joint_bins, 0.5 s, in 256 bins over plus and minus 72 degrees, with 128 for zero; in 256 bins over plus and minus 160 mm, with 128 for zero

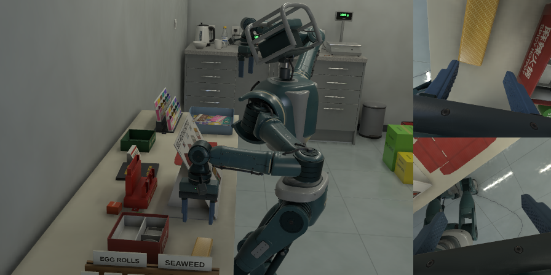R joints 8 129 25 116 -40 98 -144, 286 -303 394, 0 0 -100, 0 -100 0, 110. L joints 102 141 -100 126 -99 93 -88, 112 536 100, 0 0 -100, 96 29 0, 67. Torso joints 370. Base. Camera -429 1726 774, 38 -87 -31, -91 -41 4

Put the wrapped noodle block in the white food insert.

128 128 128 128 128 128 128 255 121 135 127 132 128 121 125 154 128 128 128 128
